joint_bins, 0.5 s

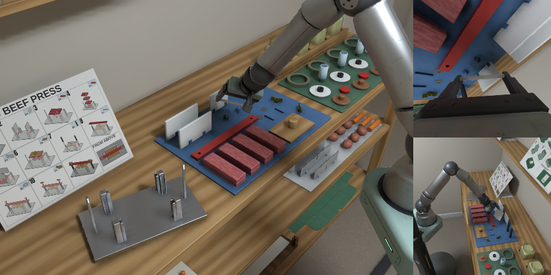R joints 47 35 -1 112 -112 8 -22, 427 -470 102, 29 -53 -80, 94 0 35, 92. Torso joints 581. Base. Camera 624 676 892, -7 -77 -63, -99 10 -1

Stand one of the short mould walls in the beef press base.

121 123 116 126 224 115 106 190 128 128 128 128
